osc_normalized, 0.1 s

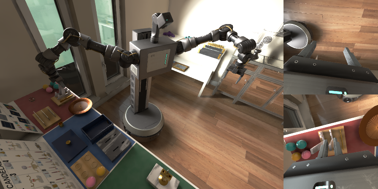R -157 -738 126, -8 19 -98, 93 37 0, 18. L 514 487 234, 0 0 -100, 98 22 0, 90. Camera 891 -631 833, -62 40 -67, 50 86 5

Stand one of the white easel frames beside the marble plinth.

[-0.002, 0.002, -0.007, 0.005, -0.002, -0.001, 0.67, 0.000, 0.000, 0.000, 0.000, 0.000, 0.000, -0.64]
